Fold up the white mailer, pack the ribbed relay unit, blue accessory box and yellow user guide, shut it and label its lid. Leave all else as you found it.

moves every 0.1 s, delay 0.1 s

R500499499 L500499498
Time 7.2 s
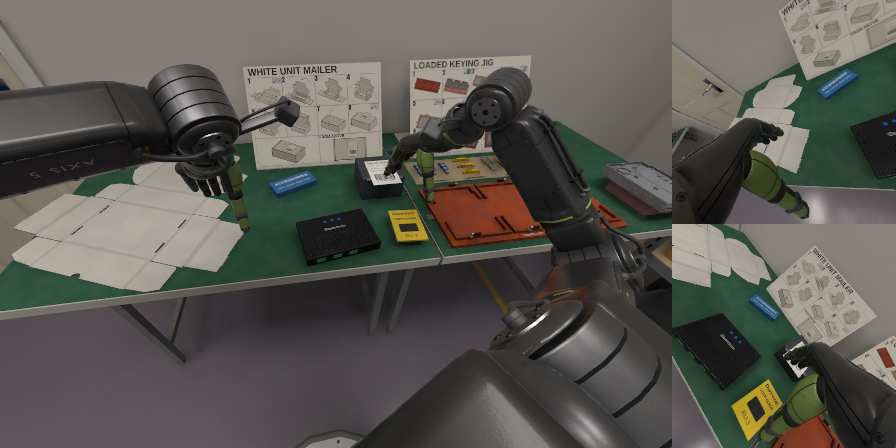C545 R543585368501600499444501583096t515488623i521606624m504606625r487607622l472604602e604584314 L462576339500600500555500417096t515512623i521394624m504394625r487393622l472396602e418524265 E467544

E510501
E535503
R499498498 E568506
E595508
E605509
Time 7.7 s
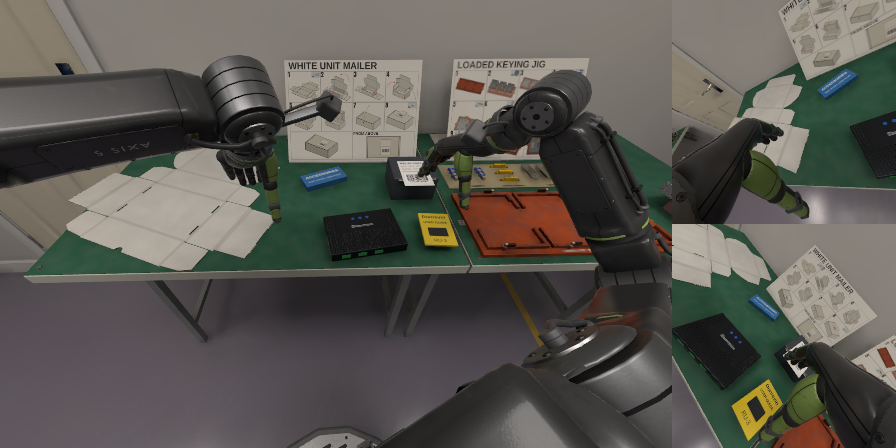C546 R573584356500600499465501594096t515488623i521606624m504606625r487607622l472604602e620584290 L487576347499600500535500406096t515512623i521394624m504394625r487393622l472396602e428524285 E480545

E595508
E566505
hold
hold
hold
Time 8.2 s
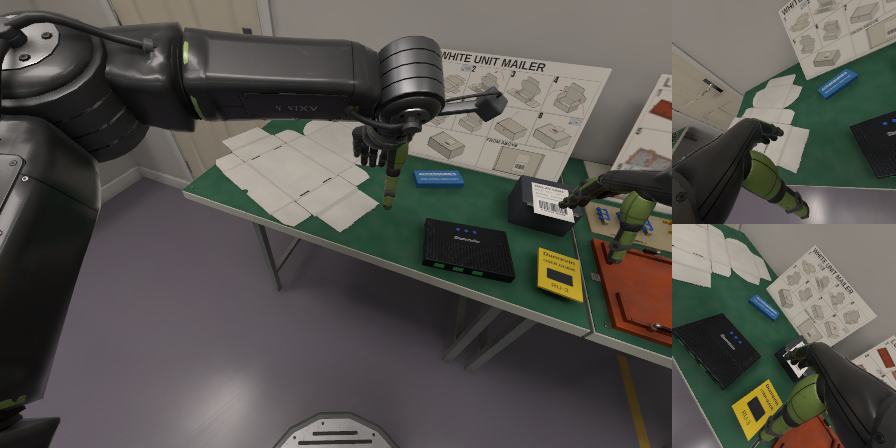C547 R612584326500600499499501600096t515488623i521606624m504606625r487607622l472604602e633583249 L528575347499600500501500400096t515512623i521394624m504394625r487393622l472396602e451523308 E500547

hold
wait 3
R499496499 L499496499
R499490499e500492500 L499490499e501491500
R499481499e500484500 L499482499e501483500
R499474499e500477500 L499475500e501478500
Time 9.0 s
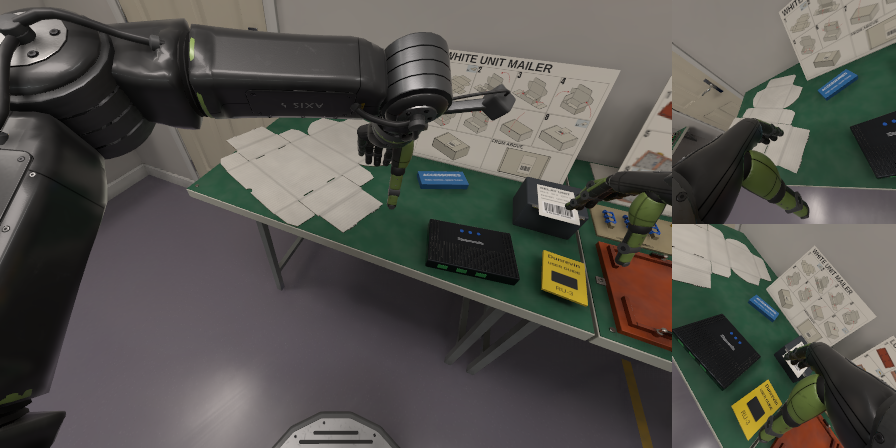C547 R612583326500600499499501600096t515488623i521606624m504606625r487607622l472604602e634581248 L528575347499600500501500400096t515512623i521394624m504394625r487393622l472396602e451522308 E500547

R499473499e501475500 L498473499e501477500
R499475499e500477500 L499474499e501477500
R499476499e500478500 L499476499e502477500
R499477499e500479500 L499477499e502478500
R499478499e500480500 L499478498e502479500
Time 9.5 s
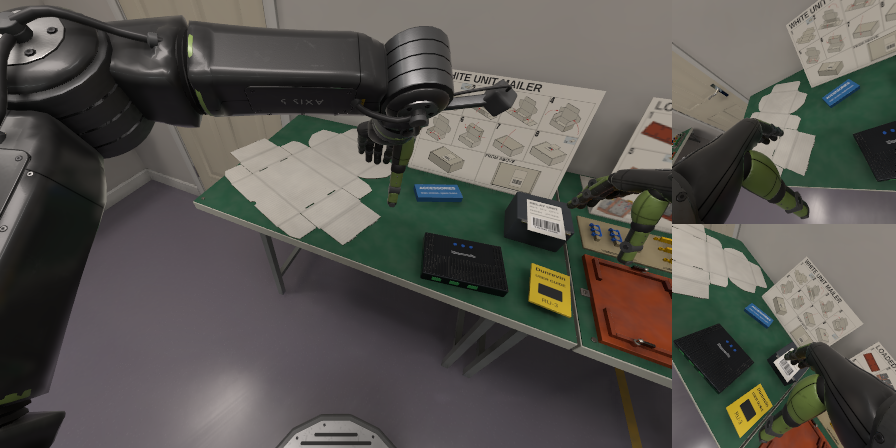C547 R612582326500600499499501600096t515488623i521606624m504606625r487607622l472604602e634581248 L528574347499600500501500400096t515512623i521394624m504394625r487393622l472396602e451521308 E500547

R498479499e500481500 L499479498e502480500
R498482499e499483499 L499482499e501482501
R499488499e498490498 L499489499e501487502
hold
hold
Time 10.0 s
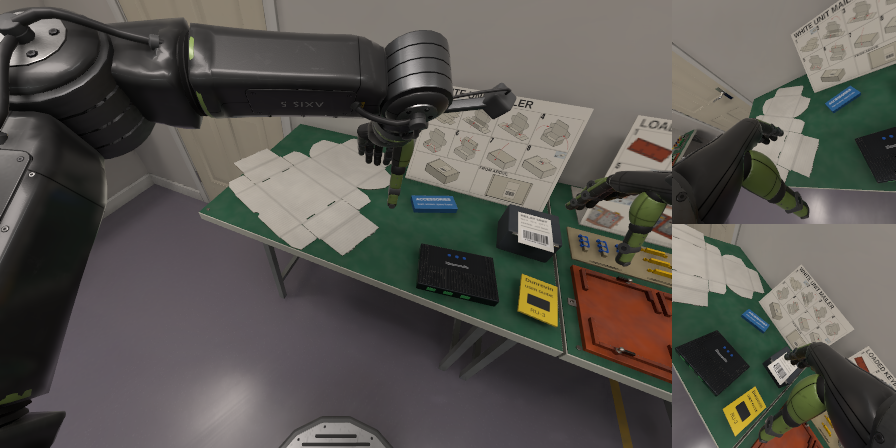C547 R612584326500600499499501600096t515488623i521606624m504606625r487607622l472604602e633584248 L528575347499600500501500400096t515512623i521394624m504394625r487393622l472396602e451523309 E500547

hold
hold
hold
B501502499
B505507495
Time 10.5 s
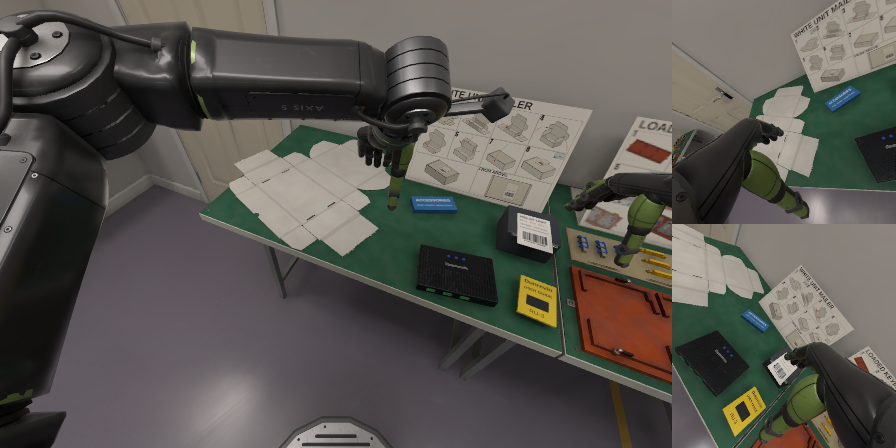C547 R612584326500600499499501600096t515488623i521606624m504606625r487607622l472604602e633583248 L528575346499600500501500400096t515512623i521394624m504394625r487393622l472396602e451523309 E500547

B510515490
B515523484
B520530479
B524536475
B528542471
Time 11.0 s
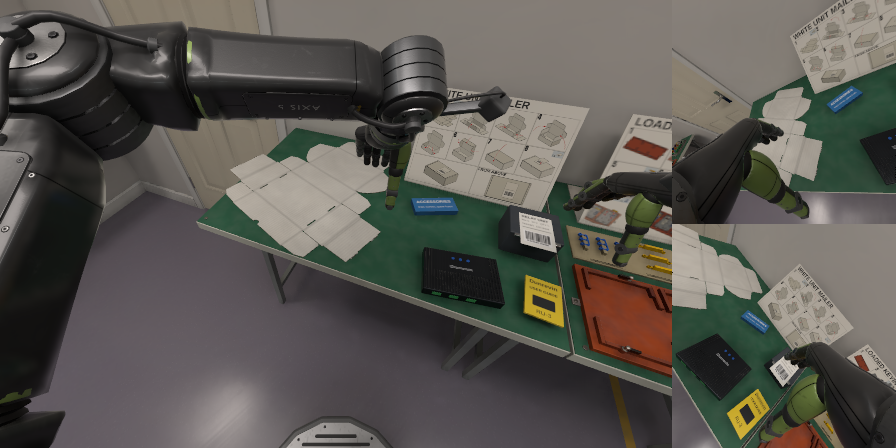C547 R611584326500600499499501600096t515488623i521606624m504606625r487607622l472604602e631583249 L527575347499600500501500400096t515512623i521394624m504394625r487393622l472396602e448523311 E500547

B532547467
B535551464
B538554463
B539556461
B540557460
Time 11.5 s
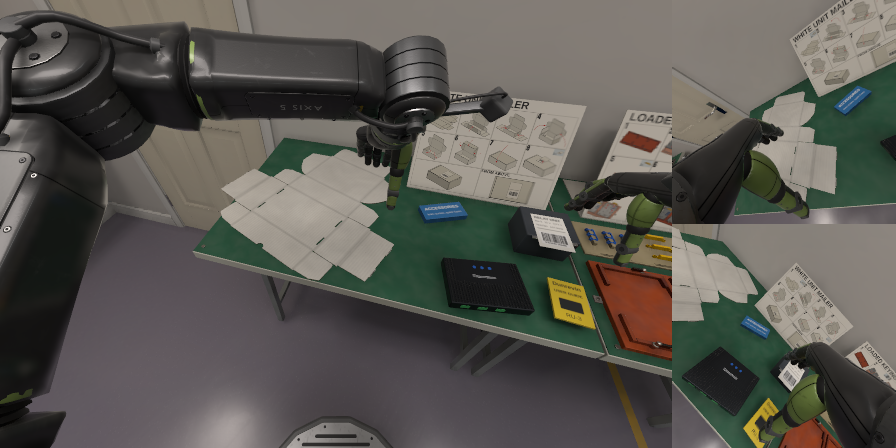C547 R612584326500600499499501600096t515488623i521606624m504606625r487607622l472604602e630583249 L528575347499600500501500400096t515512623i521394624m504394625r487393622l472396602e449523312 E500547

R499499499 B540557460
B539556461
B537553462
B535550464
B532547467
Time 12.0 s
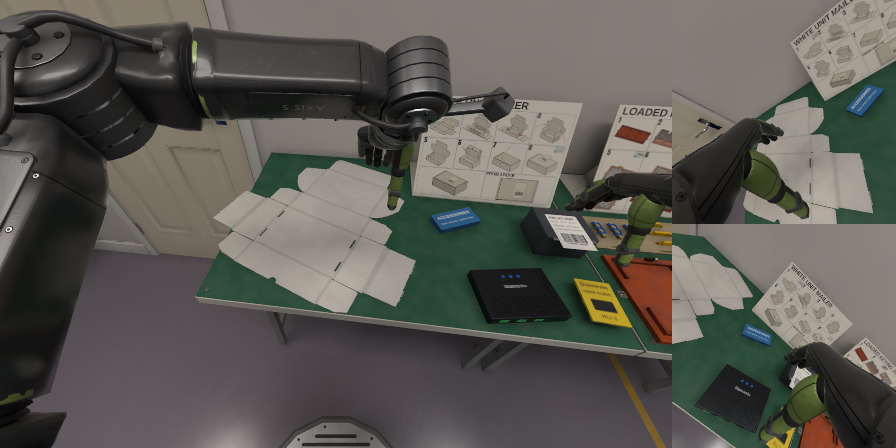C547 R613584326500600499499501600096t515488623i521606624m504606625r487607622l472604602e632584248 L529575347500600500501500400096t515512623i521394624m504394625r487393622l472396602e451523311 E500547

B528542471
B524536475
B520530479
B515523484
B510515490
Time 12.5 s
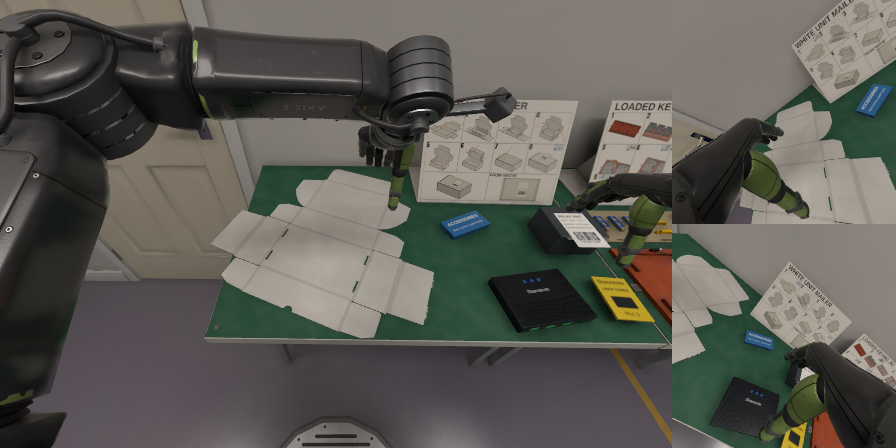C547 R613584325500600499499501600096t515488623i521606624m504606625r487607622l472604602e633584247 L529575346500600500501500400096t515512623i521394624m504394625r487393622l472396602e452523309 E500547

B505507495
hold
hold
hold
hold
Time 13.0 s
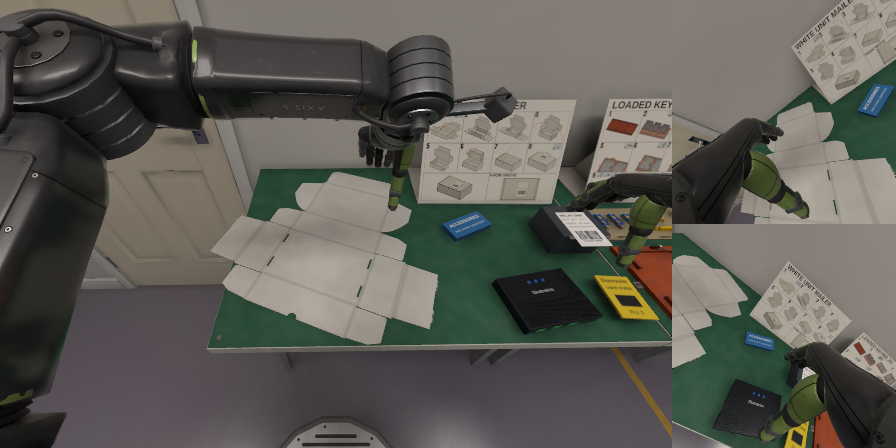C547 R612584325500600499499501600096t515488623i521606624m504606625r487607622l472604602e633584248 L529575346499600500501500400096t515512623i521394624m504394625r487393622l472396602e451523309 E500547

hold
L498499499t501500500i500499500
Lt524485503i501491496m500495499r500499500
Lt552455494i502480490m500483497r499490497l499497498
Lt557426475i505465476m500470490r498479491l496495496
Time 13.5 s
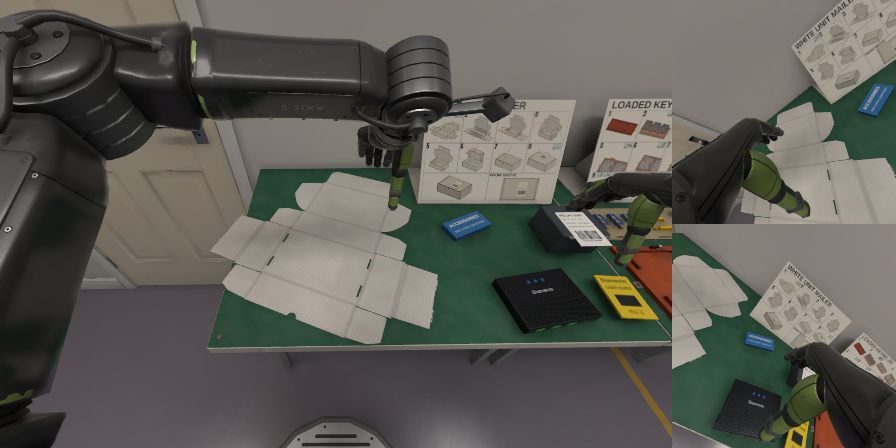C547 R612584326500600499499501600096t515488623i521606624m504606625r487607622l472604602e634583248 L529575346499600500501500400094t542496625i522387621m504387624r487390621l472395602e452523308 E500547

Lt528413457i505469475m500463481r496475486l491488490
Lt492428459i503483484m500473482r496475482l489482483
Lr497485487
L498499499i500501501r499495496l497496495
Lt494499502i495515514m500511509r500504504l499498498
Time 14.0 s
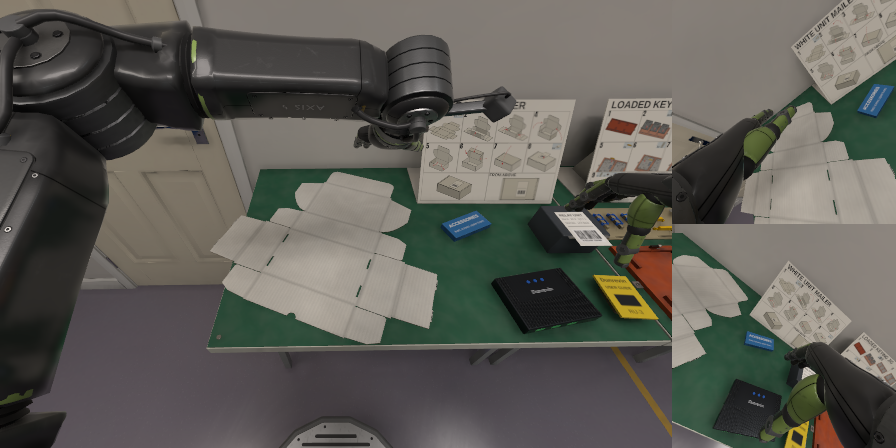C547 R612584326500600499499501600096t515488623i521606624m504606625r487607622l472604602e633583248 L529575346499600500501500400033t563401577i526357598m504349604r483358601l461379588e452523308 E500547

L499499499t494514509i490546528m500554522r502534519l501513510
Lt487529512i492576526m501594499r505581508l507549514
Lt475540505i497577510m502588465r507591467l515576490
Lt470541495i500549499m502549450r505560448l514563461
Lt478529494l514526457
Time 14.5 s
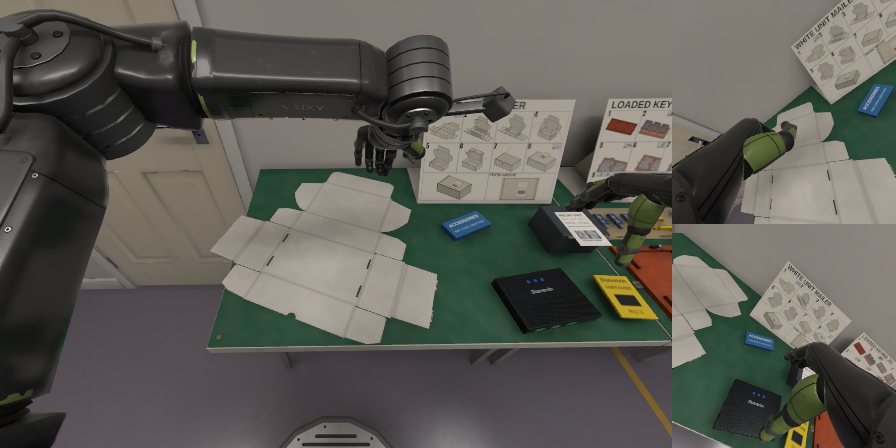C547 R612584326500600499499501600096t515488623i521606624m504606625r487607622l472604602e633583248 L528575346499600500501500400000t540433588i517441627m505451595r489454594l468451594e451523308 E500547

Lt488514496i500504499l504503478
Lt495504497i500503499m500500497r500500494l500500493
Lt498502499i500502500l500500497
L501500498499500499500t498502499
L505502496497500496500t499501499i500501500
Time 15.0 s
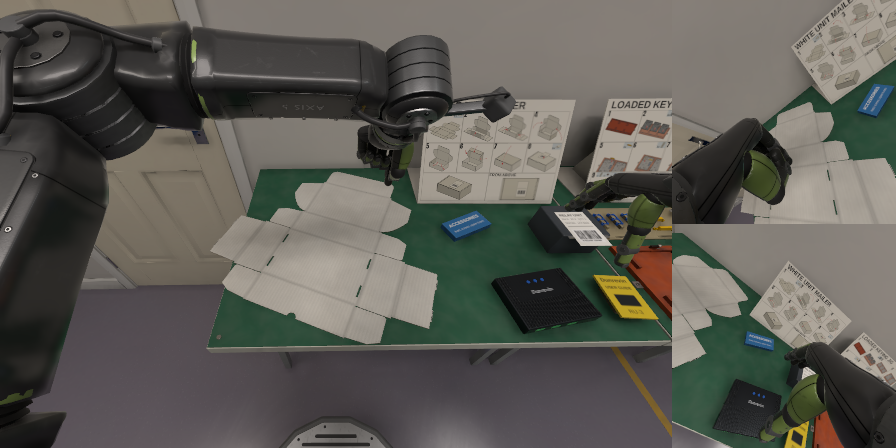C547 R612584326500600499499501600096t515488623i521606624m504606625r487607622l472604602e633583248 L529575346499600500501500400000t523455582i517451625m506456574r490460566l478461560e452523308 E500547

L510505493495500492500t499500499
L515507491493501489500t499500499
R499499499 L520508488490500485500e499513505
L525508485486499481500e499515505
L529506482484499478500e498520506
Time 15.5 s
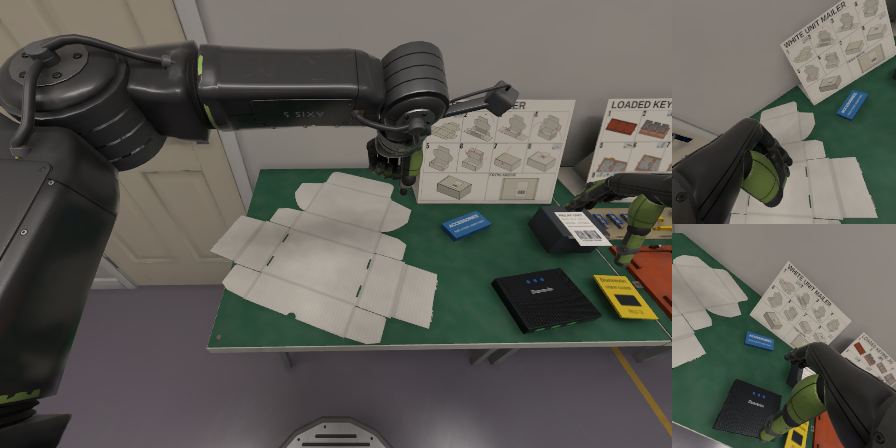C547 R612584326500600499499501600096t515488623i521606624m504606625r487607622l472604602e633584248 L538579342519597486499486401000t521456580i517452625m506456574r490460566l478462559e451530311 E500547

L532503481481498475500e498525507
L535497481478496472500e499529507
L535490482475494469500e496532506
L534483485471491466500e496535505
L531475491468489464500e497539504
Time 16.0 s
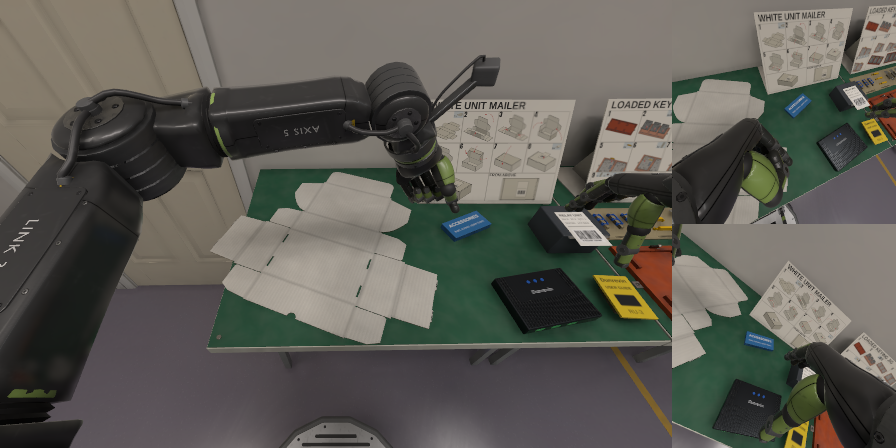C547 R612584326500600499499501600096t515488623i521606624m504606625r487607622l472604602e633583248 L559577331564563456490450414000t521456580i517452625m506456574r490460566l478462559e449545314 E500547

L525468501465487462500e496541502
L516463513462484461500e494543499
L505462526459482460500e495545497
L492463541457479459500e495547494
L477472557455477459500e495550490
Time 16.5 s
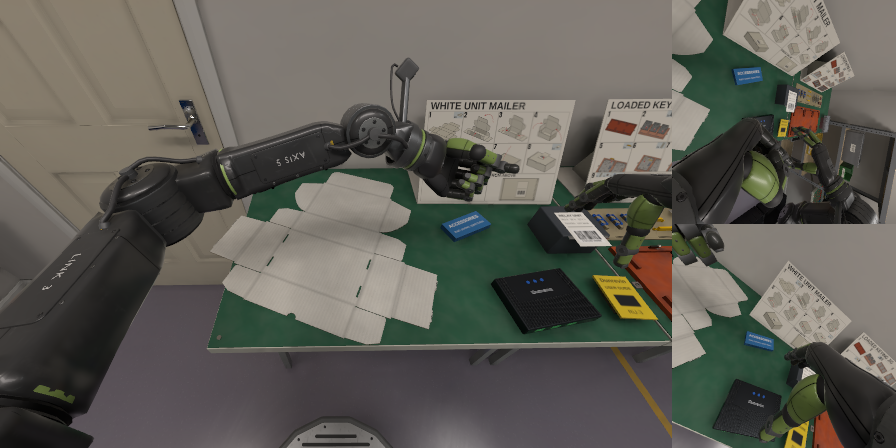C547 R612584326500600499499501600096t515488623i521606624m504606625r487607622l472604602e633584248 L570555338591472468460421455000t521456580i517452625m506456574r490460566l478462559e446568313 E500547

L460486570452475458500e494551486
L444504579451473458500
L428525583450471458500
L412547582450468458500
L397567576450465458500
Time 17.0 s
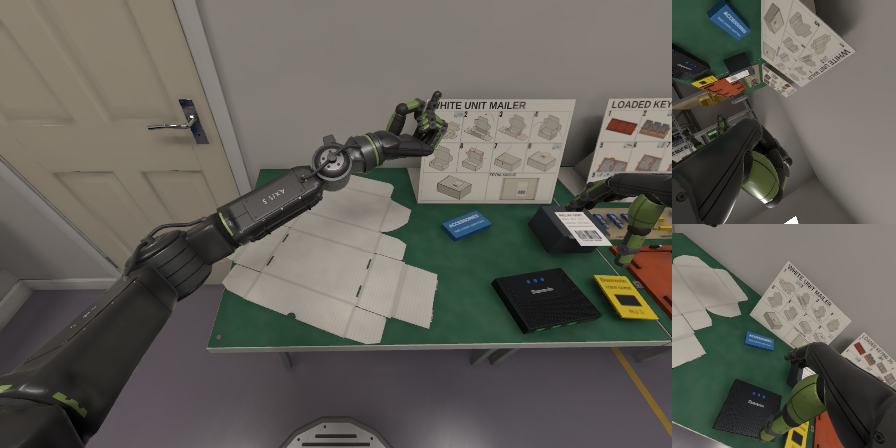C547 R612584326500600499499501600096t515488623i521606624m504606625r487607622l472604602e633583248 L540555382538427557416447487000t521456580i517452625m506456574r490460566l478462559e442593304 E500547

L385581565451462459500e494534476
L381586549454462461500e495527480
L389581530459465465500e494518485
L404569515463469468500e495509492
L421556505467474471500e497503497
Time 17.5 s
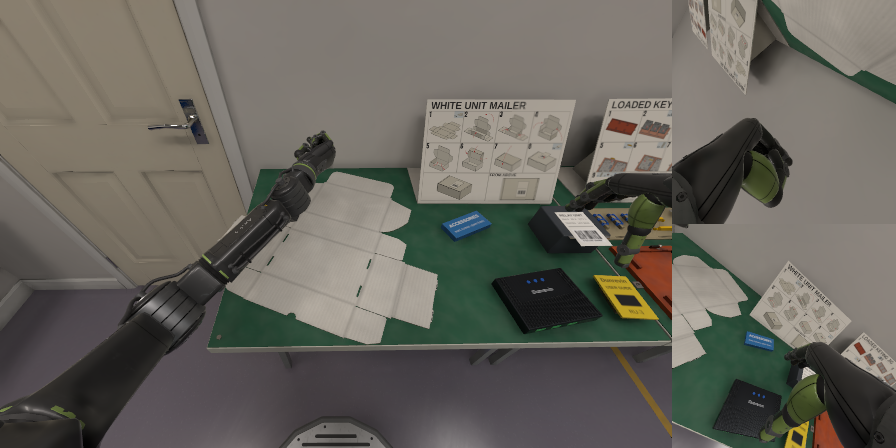C547 R612584326500600499499501600096t515488623i521606624m504606625r487607622l472604602e634584248 L477600411453501588412490453000t521456580i517452625m506456574r490460566l478462559e437605294 E500547

L437547497471479473500e497499500
L451539492474484473500e496497501
L463531489476488474500e496496502
L473525486478491475500e496495503
L482518485481494475500e496495503
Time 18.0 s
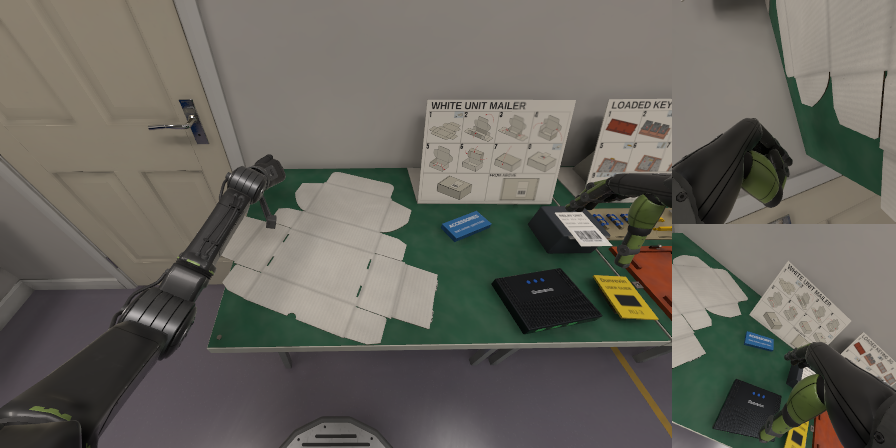C547 R612584326500600499499501600096t515488623i521606624m504606625r487607622l472604602e634584248 L449626407447567553429499430000t521456580i517452625m506456574r490460566l478462559e435604294 E500547

L489512485483496475500e496495503
L494508485485498477500e496496503
L498503486488499478500
L500500488490500479500
L501497489492501481500
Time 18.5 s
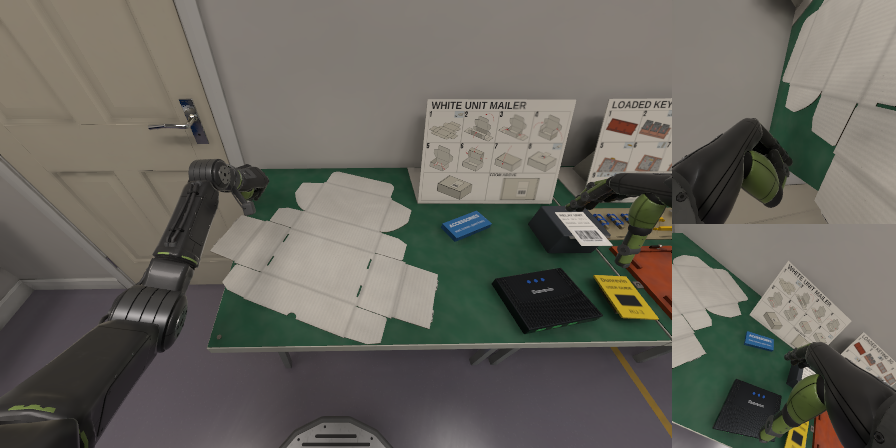C547 R613584326500600499499501600096t515488623i521606624m504606625r487607622l472604602e634583248 L447633398482594528434509425000t521456580i517452625m506456574r490460566l478462559e432602295 E500547

L502495490493502483500
L503494491495502486500
L503493493496502488500
L502494494497501490500
L500495496498501493500
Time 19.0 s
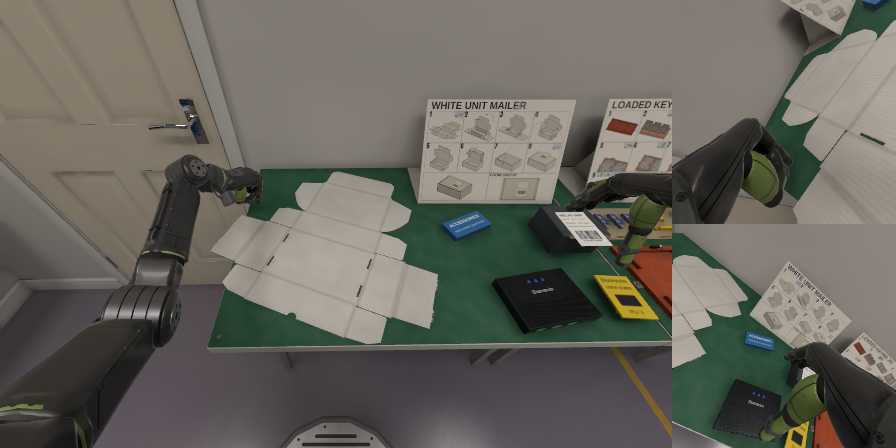C547 R613584326500600499499501600096t515488623i521606624m504606625r487607622l472604602e634584248 L450630393509598518436520426000t521456580i517452625m506456574r490460566l478462559e431601295 E500547

L500497497499501496500
hold
hold
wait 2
L499499498
L498498498
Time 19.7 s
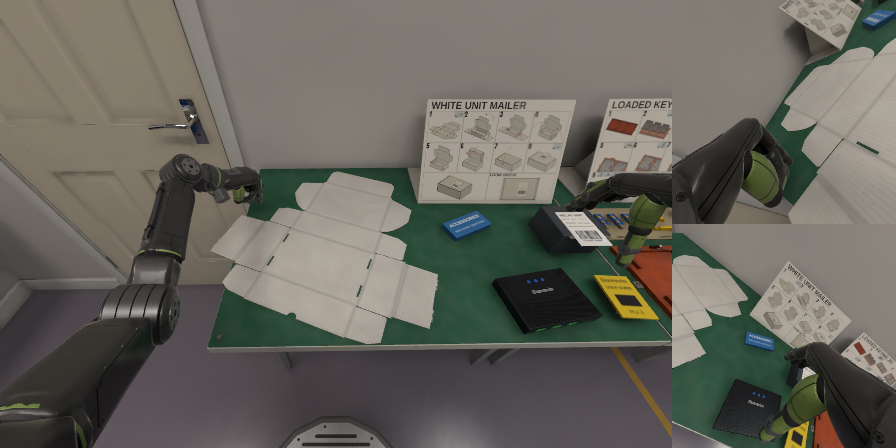C547 R613584326500600499499501600096t515488623i521606624m504606625r487607622l472604602e634584248 L450630393514598517436522426000t521456580i517452625m506456574r490460566l478462559e431601295 E500547

L498498498
hold
hold
R480512504499501500500 L499502499
R460527509498501500500 L499505500
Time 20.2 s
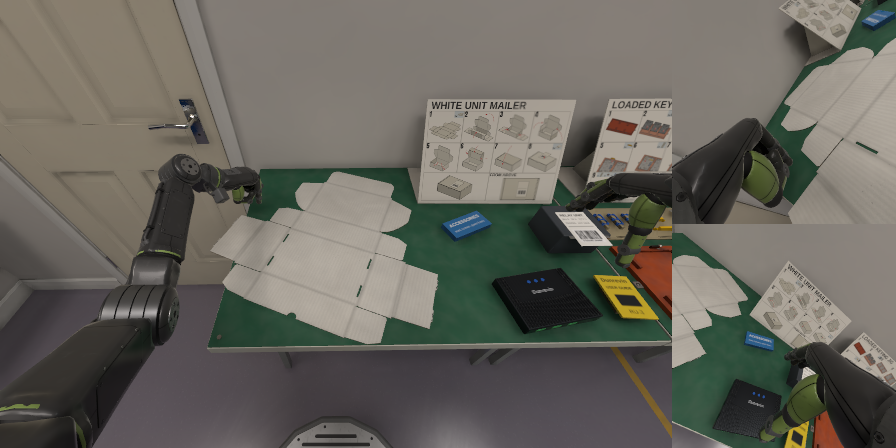C547 R610586326500600498500502600096t515488623i521606624m504606625r487607622l472604602e634584248 L450630392514598517436522426000t521456580i517452625m506456574r490460566l478462559e430601295 E500547

R452532511498501500500 L499506500
R452531512498501500500e489512523 L500505500
R452531511498501500500e483521529 L500506500
R452532511498501501500e478525530 L500506500
R453532511498501501500e473526530 L500505500
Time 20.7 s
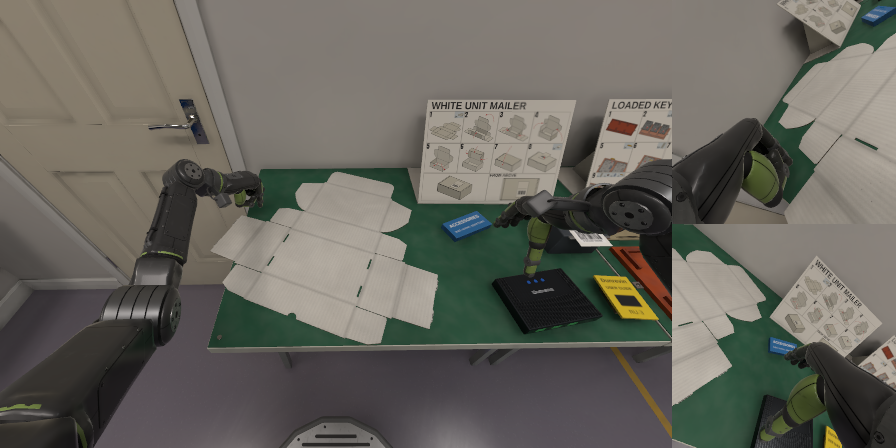C547 R584604332500600493502507600096t515488623i521606624m504606625r487607622l472604602e627591260 L450634393514598517436522426000t521456580i517452625m506456574r490460566l478462559e431602295 E500547

R453531511498501500500 L500504500
R453532511498501500500 L500505500
R454532511498501500500 L500505500
R457532511498501500500 L500505500
R463534510498501500500 L500505500
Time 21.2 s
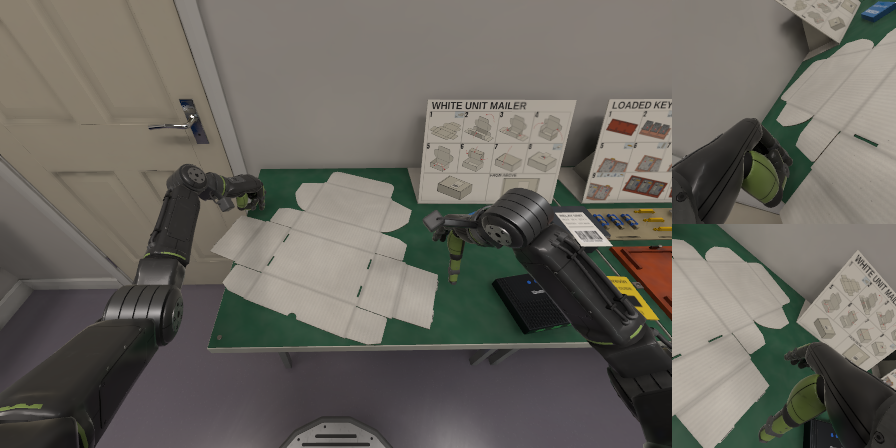C547 R560623338500599489504511599096t515488623i521606624m504606625r487607622l472604602e610605273 L451637393514598517436522426000t521456580i517452625m506456574r490460566l478462559e432602295 E500547

R479537508 L500505499501499499500
R495538506 L500504499
R502525502 L500503499500500500500
hold
hold
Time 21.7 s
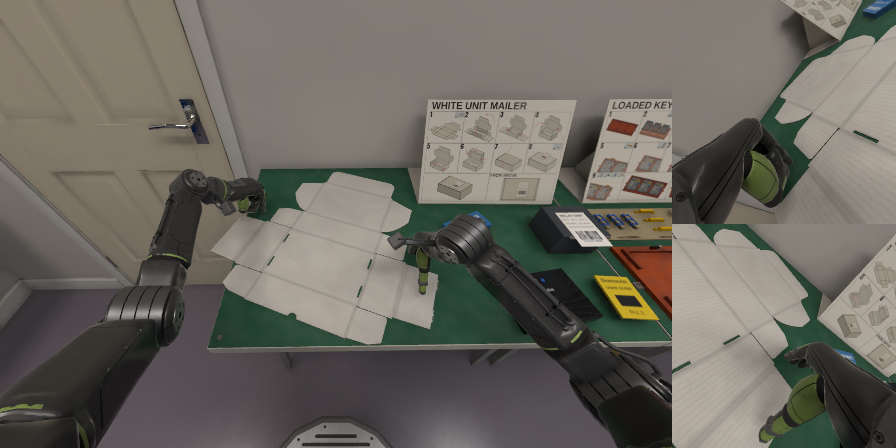C547 R554638341500599487504513599096t515488623i521606624m504606625r487607622l472604602e605610271 L451640394515597517437523426000t521456580i517452625m506456574r490460566l478462559e433602295 E500547

hold
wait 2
L501498499
R501498499
hold
R500498499
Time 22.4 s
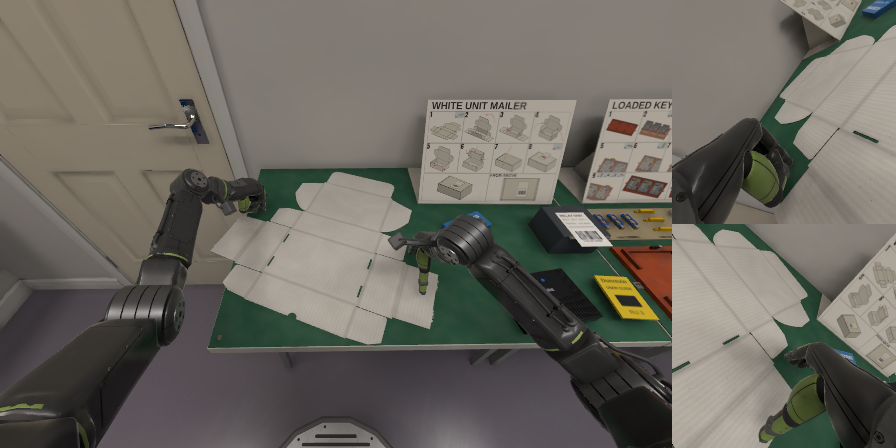C547 R555637341500599488504512599096t515488623i521606624m504606625r487607622l472604602e606610271 L451639394515597517437523426000t521456580i517452625m506456574r490460566l478462559e433602295 E500547

hold
hold
R500504499 L500503498
R500513498 L501512498
R501515498 L501515498
R501509499 L500509498
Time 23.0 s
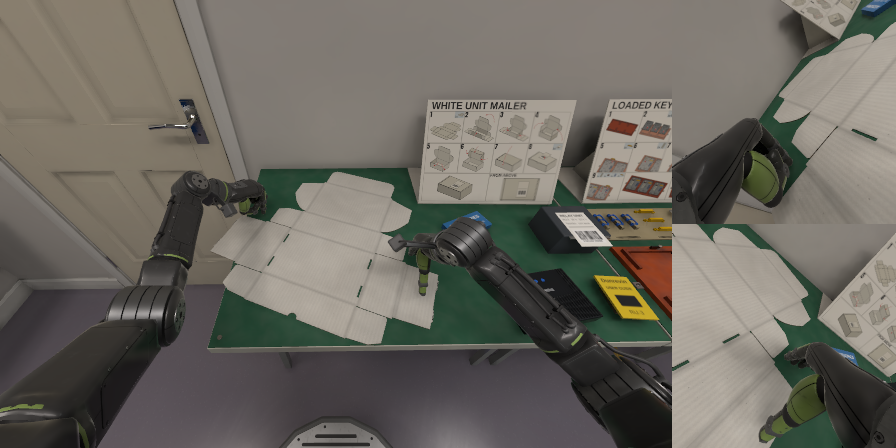C547 R555641341500599488504512599096t515488623i521606624m504606625r487607622l472604602e606611270 L451643394515597517437523426000t521456580i517452625m506456574r490460566l478462559e433602295 E500547

R500503499 L500503499
R500501499 L500501499
R500501499 L500502498
R500501499
R499501499
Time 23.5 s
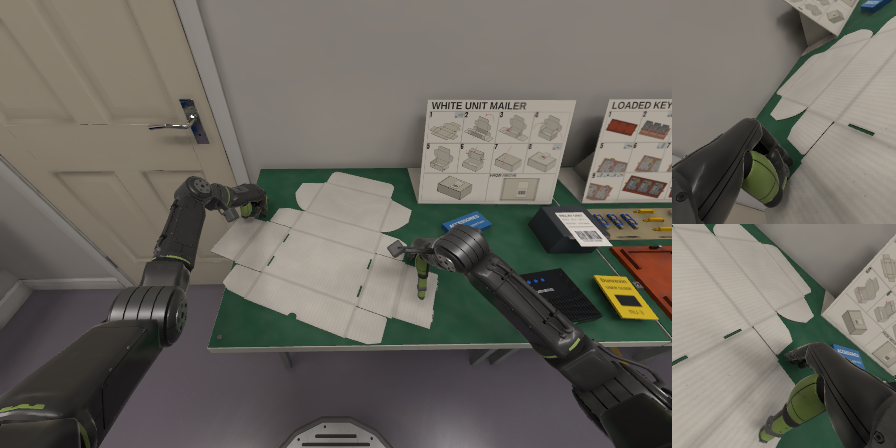C547 R555643341500599488504512599096t515488623i521606624m504606625r487607622l472604602e606611269 L451644394515597518437523426000t521456580i517452625m506456574r490460566l478462559e433602295 E500547

L500501499
R500501499
hold
R500501499 Li500501500
hold
Li500499500
R499501496 L499501495i500499500
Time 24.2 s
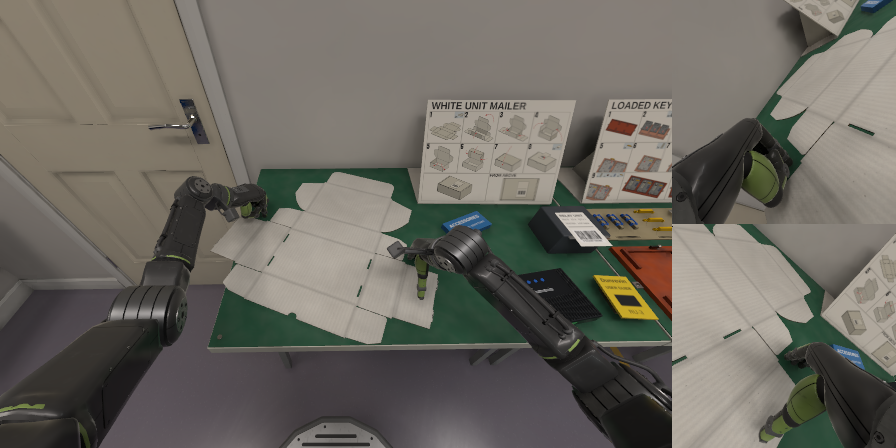C547 R555643341500599489504511599096t515488623i521606624m504606625r487607622l472604602e606611269 L451645394515597517437523426000t521456580i517453624m506456574r490460566l478462559e434602296 E500547

R498501490499500501500m500501500 L498501489500501500500
R500501485499498501500 L497501481499500500500i500499500
R503501483499496501500 L499501471499498500500
R506500484499495501500m501496502 L501501464499496500500
R508501484499494500500m501495502 L502501461499495500500
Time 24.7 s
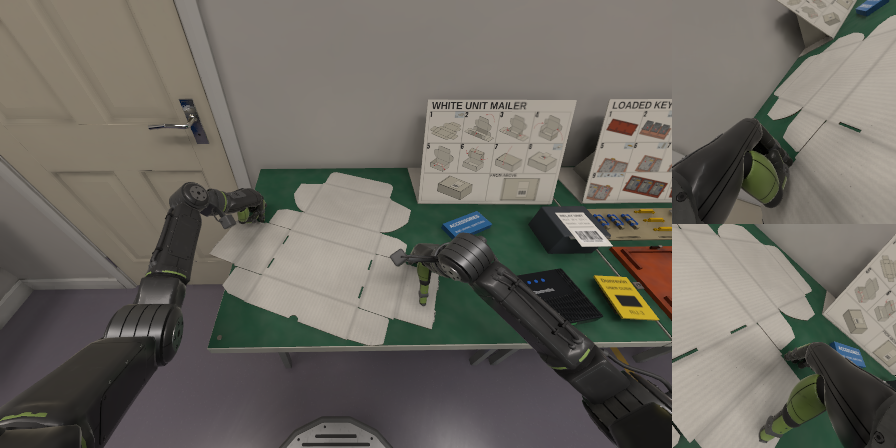C547 R556643336499599489501511599096t515488623i521606624m504610624r487607622l472604602e610611264 L451645385515597518438523425000t521456580i517453624m506456574r490460566l478462559e431613284 E500547

R509501485499494500500m500495501 L503502461499494500500
R509502485498494500500 L503502461499494500500
R508502485498494500500m499494501 L503502461499494500500
R508501485499494500500m500494501 L503502461499494500500
R508501485499494500500m500493501 L503502460499494500500i499498501
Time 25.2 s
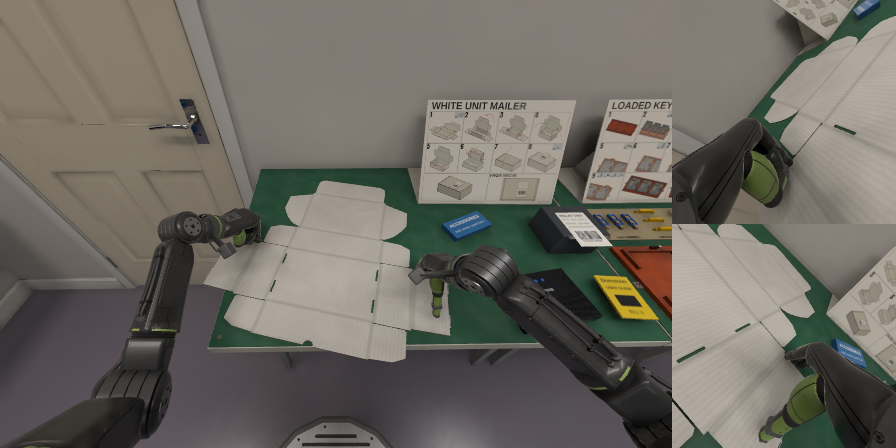C547 R560643329501599489489511599096t515488623i521606624m504609625r487607622l472604602e617606257 L452645366513597519448523418000t521456580i517453624m506456574r490460566l478462559e429624264 E500547

R508501485498493500500m500494501 L504502460499494500500
R507501485498493500500 L504502460499495500500i499497501
R507502485499494500500 L504502461499495500500i500499500
R507502486499494500500 L504502462499494500500i500501500
R507502486498494500500 L504502464499494500500i500501500
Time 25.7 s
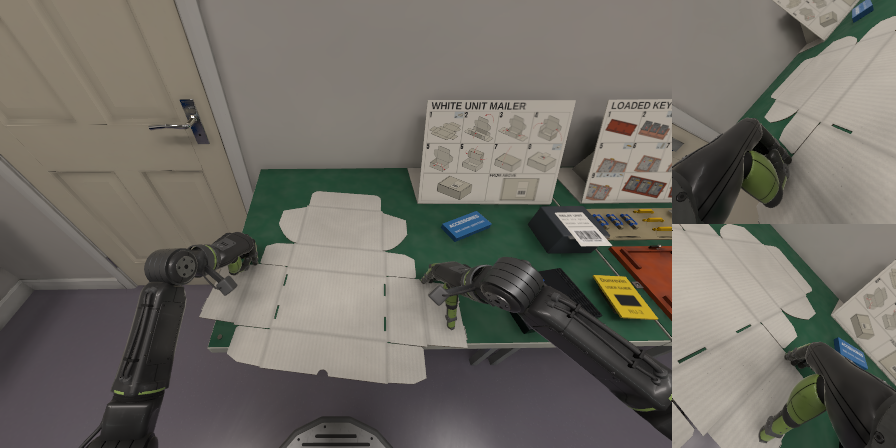C547 R565643323502599490478510597096t515488623i521606624m503606625r487607622l472604602e624600251 L453644346510597521457523413000t521456580i517449625m506456574r490460566l478462559e430630244 E500547

R506501487498495500500m501496502 L504502468499496500500i500501500
R504502489498496500500 L503502473499497500500i500503499
R502502491498496500500m502496502 L503502478499497499500i501505499
R502502491498496500500m502495501 L503503479498497499500i501505499
R502502492m502494501 L503503482498498500500i501506498
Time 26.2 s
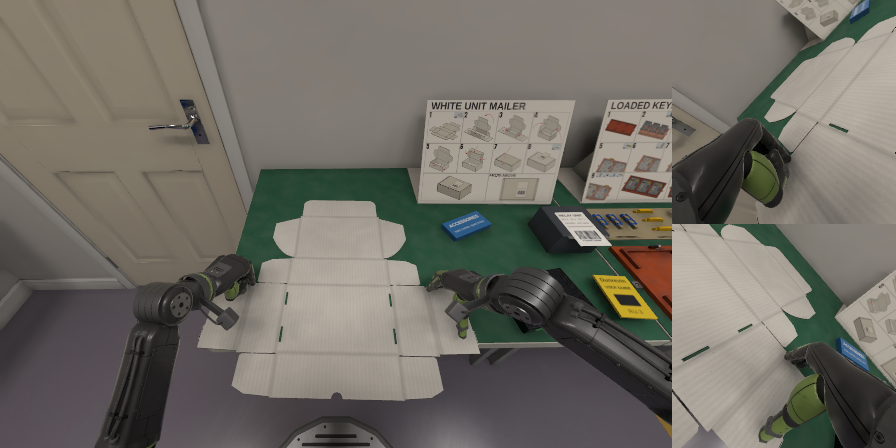C547 R567643319503599490470511595096t515488623i521606624m503607626r487607622l472604602e629595247 L454644332509597522464524410000t521456580i516446626m506456574r490460566l478462559e433631231 E500547

Li501507498
Rm502494501 L501503496499500500500i501508497
Li501508497
Li501507498
L500503498i501504499
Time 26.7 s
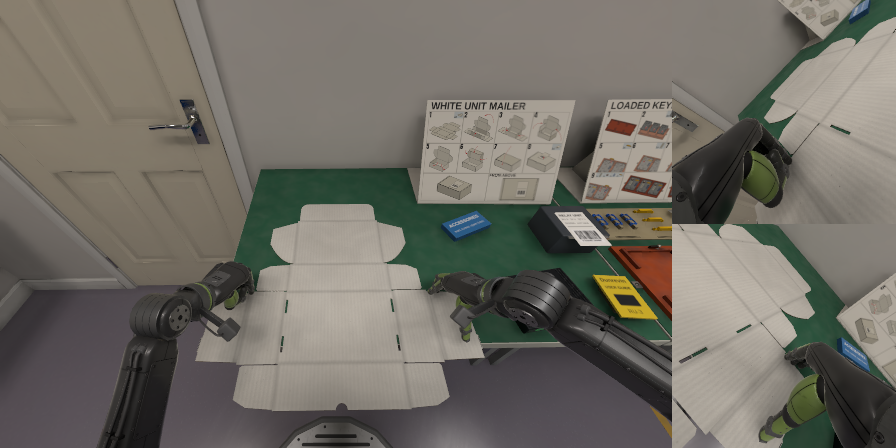C547 R568643318503599490469511595096t515488623i521606624m504606625r487607622l472604602e629594247 L455644329508597522466523409000t521456580i517450625m506456574r490460566l478462559e433631229 E500547

R499502499498499500500 L500503499i501505498 B498500500
R499502501 L500503501i501507497 B496500500
R498502502 L500503503i501508497 B495500500
R498502504 L499503504 B493500500
R498502506m502497501 L499502506i502510497 B491499500
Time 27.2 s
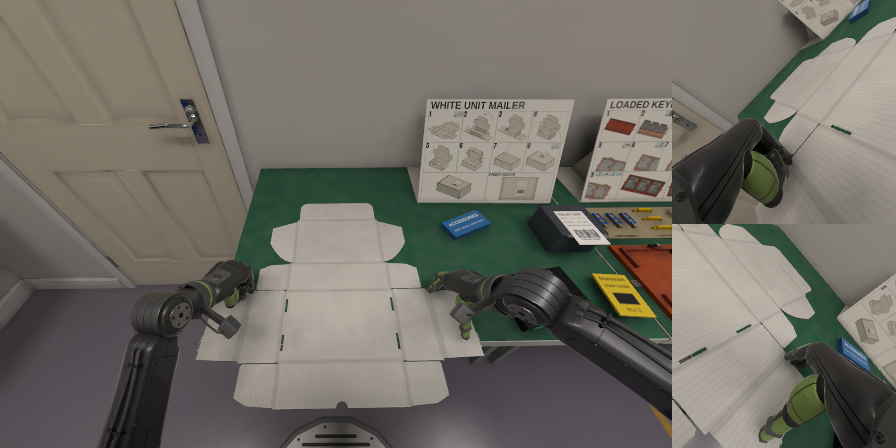C547 R568643319503599490469511594096t515488623i521606624m504605625r487607622l472604602e628595248 L454644331509597522466523409000t521456580i517451625m506456574r490460566l478462559e433631230 E500547

R498502507 L499502507i501508497 B490499500
R498502508 L499503509i501507497 B489500499
R498502510 L499502511i501505498 B487500499
R498502512m501497501 L498502511 B486500500
R498502512 L498502512 B485499500
